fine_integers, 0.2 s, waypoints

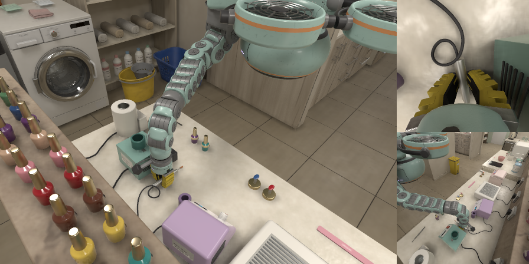R 446 437 14, 0 0 -100, 71 -71 0, 16. Camera 354 1017 732, -3 -76 -65, -100 0 5
44592,43703,1350,-29009,-12009,4,1616

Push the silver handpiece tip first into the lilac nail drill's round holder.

44583,43749,1530,-29002,-12008,-3,1053
